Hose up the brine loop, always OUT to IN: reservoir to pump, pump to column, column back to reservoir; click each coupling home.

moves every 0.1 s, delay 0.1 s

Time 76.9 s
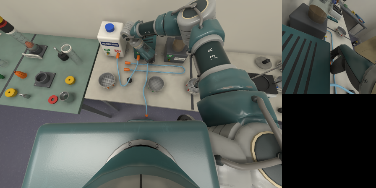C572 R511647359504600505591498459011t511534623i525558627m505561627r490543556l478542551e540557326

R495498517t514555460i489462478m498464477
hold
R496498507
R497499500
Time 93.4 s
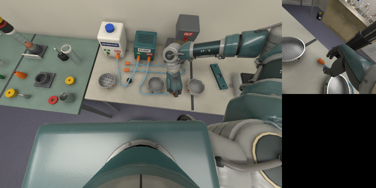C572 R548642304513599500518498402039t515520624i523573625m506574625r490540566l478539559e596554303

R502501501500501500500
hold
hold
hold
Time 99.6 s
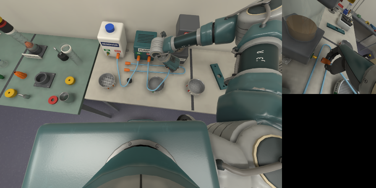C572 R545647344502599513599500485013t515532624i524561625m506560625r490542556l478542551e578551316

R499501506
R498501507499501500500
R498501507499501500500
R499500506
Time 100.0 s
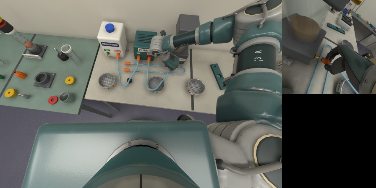C572 R545648347502599512599500483013t515533624i524561625m506560625r490542556l478542551e577551316

R500499505
R500499505
R500499506
R500499506
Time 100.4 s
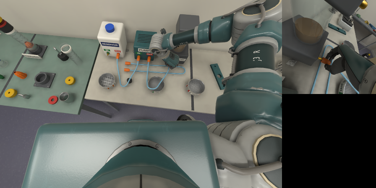C572 R545648350502599512599500483013t515533624i524561625m506560625r490542556l478542551e576552316

R500499505
hold
R499499502
hold
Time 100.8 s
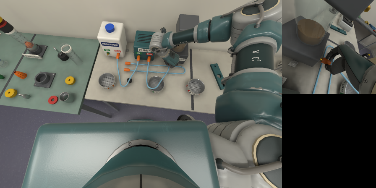C572 R545648351502599511599500483013t514533624i524561625m506560625r490542556l478542551e576552317

hold
R499499503t506534484i497481492m499483491r500500501
R498499504t510549468i495472486m498474484
R498499504t511551465i495470485m498473483r500501500
R498498505t511551464i494470484m498472482
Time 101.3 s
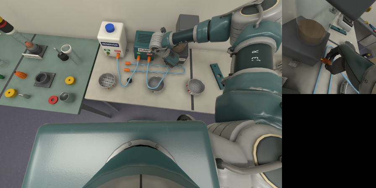C572 R545648352502599511598500483011t514534623i524560625m506560625r490542557l478542551e575552317

R497498507i494469484
R497498508
R496497509501500500500m498471482
R496497512
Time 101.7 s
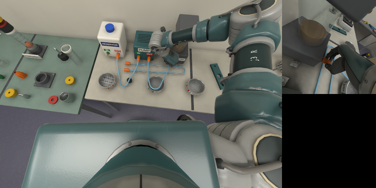C572 R545648353502599511598500482011t514535623i524561625m506560625r490543556l478542551e574552318

R495497514t510551463i494469484m498472483r500500499
R495496517
R494496519
R493497517
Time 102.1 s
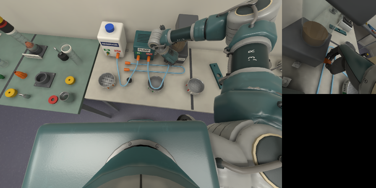C572 R544647356503599510598499481011t513536623i524562626m506562625r490543556l478542551e572553319

R494496517
R495496515
R496497509
R498498502
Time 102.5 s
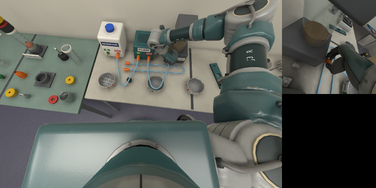C572 R544648356503600509598499481011t512537622i524563626m506563626r490543556l478542551e571553320

R499499496
R499499492
R499500492
hold
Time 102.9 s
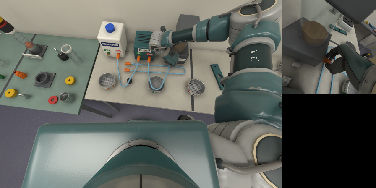C572 R545648353502599512598500482011t515536623i525562626m507562625r490543556l478542551e574552317

hold
hold
R498500496t503529486i496483494m499484493
R499500497t499500500i499500500m500499500
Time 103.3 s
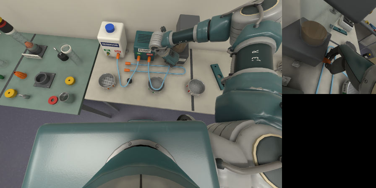C572 R545648352502599512598500482011t515536623i526562626m507561625r490543556l478542551e575552316

R499500497t500499500i500501500m500501500
R499500497t500499500i500502500m500502500
Rt499500499i500502499
R499499498t499499499i500502499m500503499
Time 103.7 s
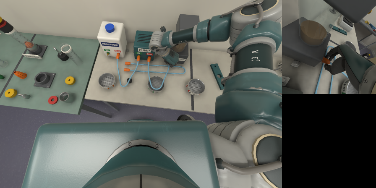C572 R545647353502599512598500482017t516532623i526565626m507563626r490543556l478542551e575552317

R499491495t499492500i499506500m499508500r500499504l501498502
R499482492500499500500t500486501i499509500m499511500l500499503
R497473487500494500500t500490501i499506500m500507500r500498507l501498506
R496470483500487499500i499503500l500499504
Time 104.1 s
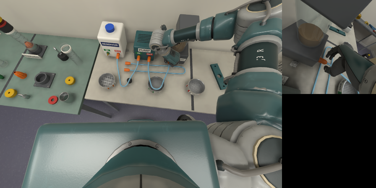C572 R545643350502599512599500484035t515522624i525572626m506573625r490542559l478541554e577550316

R496476484501479499500r500501503
R497487487500474500500r500500502l500500502
R497493490500474500500r500500502
R497494491500477500500r500499502e515497490
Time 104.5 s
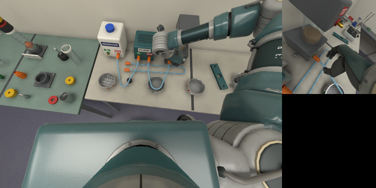C572 R544634345498599512599500517039t515520624i524574626m507574625r490541564l478539558e583542313

R497495493500483500500l501500501e516502490
R498497494500488500500
R498498497501493500500
Rl500500501
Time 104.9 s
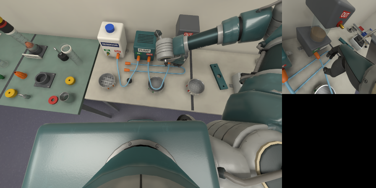C572 R543633342495599511592500540039t515520624i524574626m507574625r490540566l479539559e588542309

hold
R499500499
hold
B497495502
B492486507
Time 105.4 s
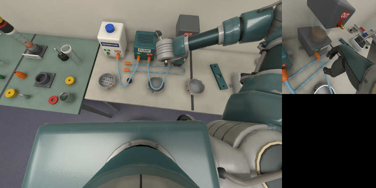C572 R543633342495599512592500540039t515520624i524574626m507574625r490540566l479539560e589541309

B487476512
B483467515
B479460518
B476455521
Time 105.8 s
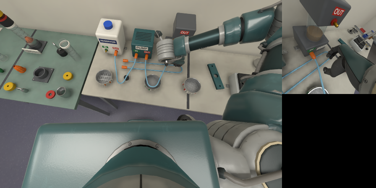C572 R543633342495599512592500540039t515520624i524574626m507574625r490540566l479539560e590541308

B475452523
B475451523
B475453522
B477457521
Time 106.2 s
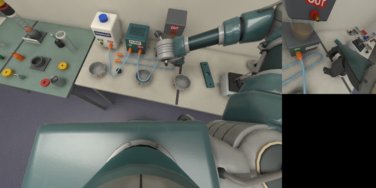C572 R543633342495599512592500540039t515520624i524574626m507574625r490540566l479539560e587541310

B481463518
B485470515
B489479510
B493489506
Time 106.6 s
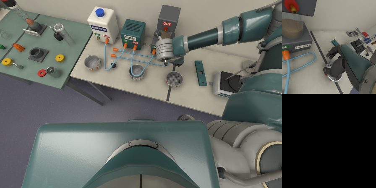C572 R542633342495599512592500540039t515520624i524574626m507574625r490540566l479539560e587541310

hold
hold
hold
hold
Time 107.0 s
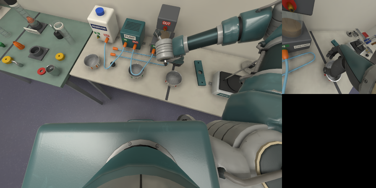C572 R542633342495599512592500540039t515520624i524574626m507574625r490540566l479539560e588541309

hold
hold
hold
hold
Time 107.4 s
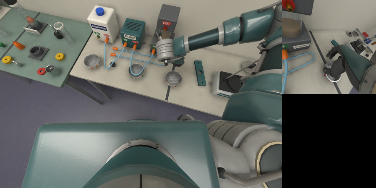C572 R543633342495599512592500540039t515520624i524574626m507574625r490540566l479539560e589541309

R500503506500499500500e503509498
R502507515501498499500e504516498
R504512524501498499500
R504514530501497499500
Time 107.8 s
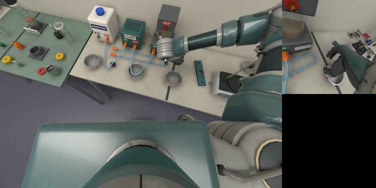C572 R543635347495599512591499542039t515520624i524574626m507574625r490540566l479539560e590545309

R504515532501496499500
R504515531502496499500
R503512524
R502507516501498499500
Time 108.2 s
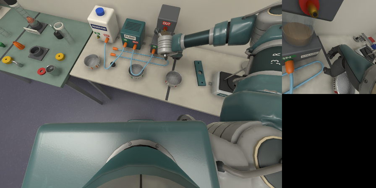C572 R546642360496599513589497546039t515520624i524574626m507574625r490540566l479539560e587549311

R501502508
R500501502
hold
hold
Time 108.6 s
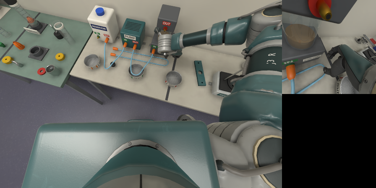C572 R546644364496599513588497548039t515520624i524574626m507574625r490540566l479539560e585550312

R498507499501499500500t500502500i500496499m499497500
R498515498501498500500t500504500i500495499m499495500
R499521498i500496500m500496500
R499522499500499500500t500500501i500501500m501500500
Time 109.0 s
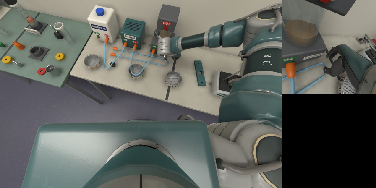C572 R546648364496599514587496549032t515523624i524570625m506570625r490540566l479539560e584552312

R499519499t501513497i499494499m500494498r500500499l500500499
R500514499t500501500i500499500m500499500r500500501l501500500
R499507499t501511497i499495499m499495498r500500499l500500499
Rt500495502i500502501m500502501r500500501l500499500
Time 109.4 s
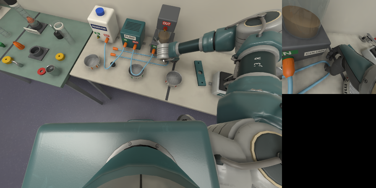C572 R546656364496599514587497550023t515529623i523567625m506567624r490540566l479539559e582557313

R499499499t500496501
hold
Rt500502500i500498500m500498500l501500500
R499500499t500504500i500495500m500496500
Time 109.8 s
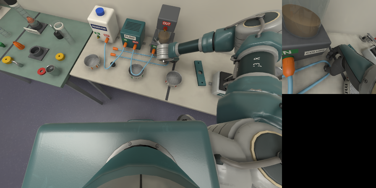C572 R546656364496599514587497550027t515526624i523568626m506568625r490540566l478539559e582558313

R499501499t500504500i500495500m500496500
R499501499t500504500i500495500m500496500
Ri500494500m500496500
Rt500503500i500494500m500496500
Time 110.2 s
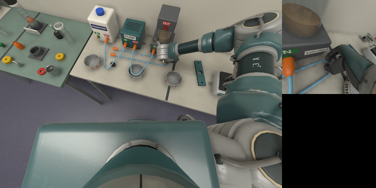C572 R546657364496599514587497550016t515531624i523562626m506563625r490540566l479539559e582558313

Rt500503500i500494499m500496500
Rt500503500i500494499m500495500
Rt499503500i500495500m500495500
Rt499504500i500496500m500495500
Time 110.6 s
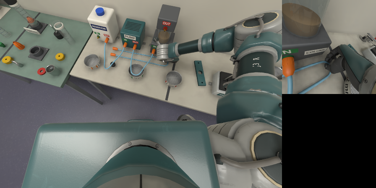C572 R546657364496599514587497550006t516535624i524554625m506557625r490540566l479539559e582558313

Rt500504500i500495500m500495500
Rt500504500i500495499m500495500
Rt500505500i500495499m500495500
Rt500506500m500494500
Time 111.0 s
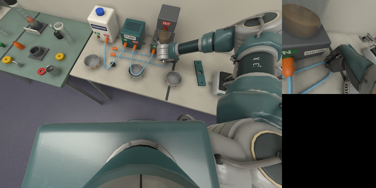C572 R546656364496599514587496550000t515537625i524550625m506552626r490540566l479539559e582558313

Rt500507499m500494499
Rt500508498i499497499m499495498r500500499
Rt501514495i498495498m499492495r500500497l500501498
Rt501520493i497493497m498489494l500500497
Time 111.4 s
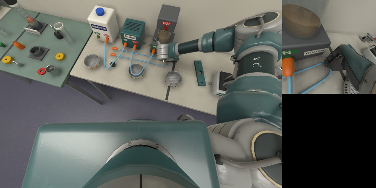C572 R546656364496599514587496550000t515538626i524547625m507551627r490540566l479539559e582558313

Rr500500497l501500497
Rr500500497l501501498
Rr500500497l501501498
Rr500500497l500500498
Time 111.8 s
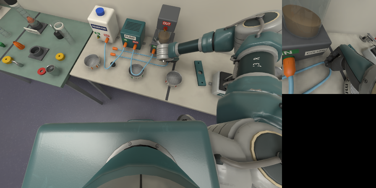C572 R546656364496599514587497550000t513539625i522545624m504551627r490540562l479540556e582558313

Rr500500497l500500498
Rl500500498
Ri499495498r500501497l500501498
hold
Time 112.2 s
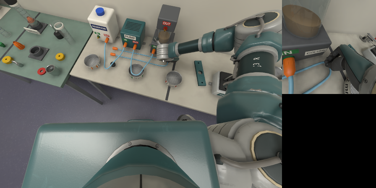C572 R546656364496599514587497550000t513539625i522545624m504551627r490540559l479540553e582558313

Rl500501499
Rr500501499l500501499
hold
hold
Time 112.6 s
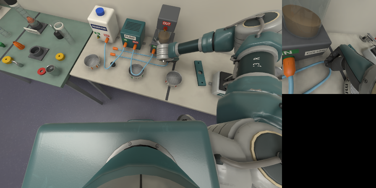C572 R546656364496599514587497550000t513540625i523544623m504551627r490542557l478541551e582558313

R500500498499500499500t503514495i499499500m501492496
R500497499497499498500t502502498i502509502m502503498r500499504l501499503
R499495500495499497500t502490499i501519502m502513498r500497505l501498507
R499495500494499496500t501487499i501520502m501515498r500499507
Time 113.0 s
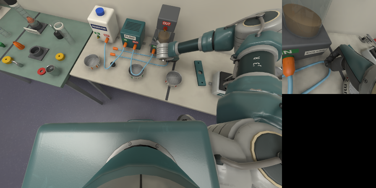C572 R546655364497599511586497551000t514539624i524547625m506554626r490541559l479541553e582557313

R498496500494499496500t500487500i500519500m500512500l500499504
R498498500496500497500t500494500i500509499r500501503
Ri500503499r500500502l500500502
hold
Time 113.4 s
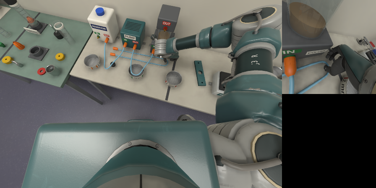C572 R546654364502600504586496551026t515527624i524568625m506567625r491540565l479539558e579556315

Rl500500501
R500501498
R500504499
R499505499
R499504499
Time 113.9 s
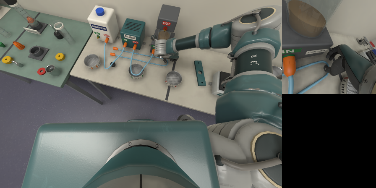C572 R546655364502600504586496551026t515526624i524568625m506568625r491540566l479539560e579557315

R499503499
R499503499
R499503499
R499499499
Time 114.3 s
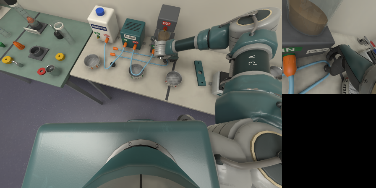C572 R546657364502600504586496551026t515527624i524568625m506568625r491540566l479539560e578558315

Rt500499501
hold
hold
hold
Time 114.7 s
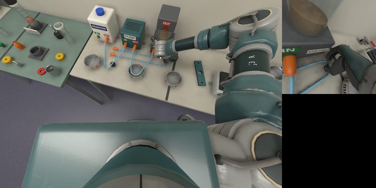C572 R546657364502600504586496551026t515527625i524568625m506568625r491540566l479539560e578558315

hold
R500500499499500501500t500505500i500497500m500496500
R500501499499500502500t500506500i500496500m500495500
Rt500506500m500495500
Rt500506499i500496500m500495500
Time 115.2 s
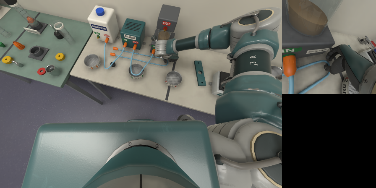C572 R546657364500600503586498551019t515530625i524565625m506564625r491540566l479539560e579557315

Rt500506499i500496500m500495500
Rt500505500i500496500m500495500
Ri500496500m500495500
R499500499t500504500i500496500m500495500
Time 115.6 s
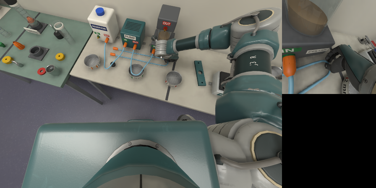C572 R546657364500600503586498551008t515536625i524560625m506558625r491540566l479539560e579558315

Rt500505500i500496500m500495500
Rt500506500i500495500m500495500
Rt500507499i500495500m500494499
Rt500507499i499495500m500498499
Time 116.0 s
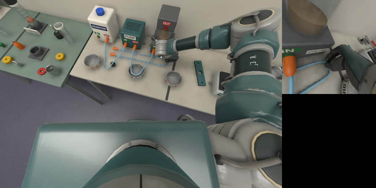C572 R546657364500600503586498551002t515537626i524556626m506554627r491540566l479539560e579557315

Rt500504499i499494500
Ri499493499
R500502498t500509497i499497498m500495498
R509499493503500501500t500514496i498496498m499493498r499501498l500500498
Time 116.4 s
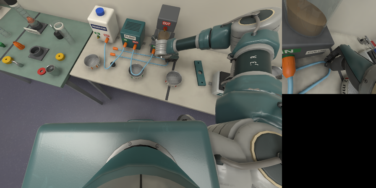C572 R546656364500600503586498551000t516537626i524551626m506554626r491540566l479539560e579557315

R520496487506499502500t501518494i498495497m499491496r500500497l501500497
R534492483506498502500r500500497
R544489483505497501500t501519494i499496498r500500497l501501497e546496466
R551487485501495498500r500500497e545495462
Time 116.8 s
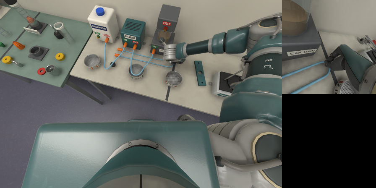C572 R557654359498599510585496553000t515538626i522545624m506552626r490540563l479539557e589555309

R554487487498493496500r500500497l500500498e541497459
R555485491496494496500r500500497l500500498
R556484493494496496500l500500498e530493461
R556482497493499497500r500501498l500501498e523494466
